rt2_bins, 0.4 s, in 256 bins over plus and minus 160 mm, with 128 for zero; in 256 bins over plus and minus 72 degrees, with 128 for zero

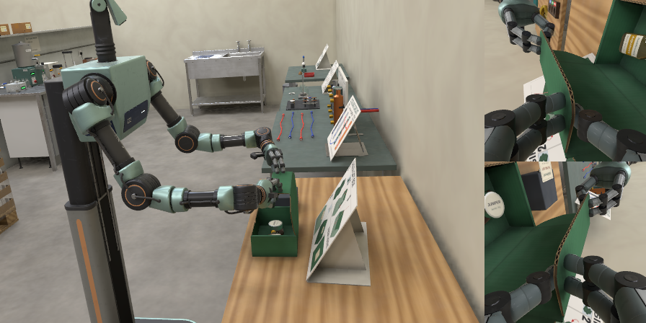R 609 -93 1014, 30 90 -30, 9 29 95, 0, tips 0 -10 145, 12 6 146, -12 5 146. L 609 89 1013, 32 -90 -31, -10 29 -95, 0, tips 0 9 146, 12 -7 146, -12 -6 146. Base. Camera 733 -1478 1599, -16 93 -32, 99 14 -7

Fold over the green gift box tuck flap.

0 133 128 112 107 84 149 255 128 128 128 128 128 128 128 128 128 132 128 112 149 84 107 254 128 127 128 128 127 128 128 128 128 128 128 128
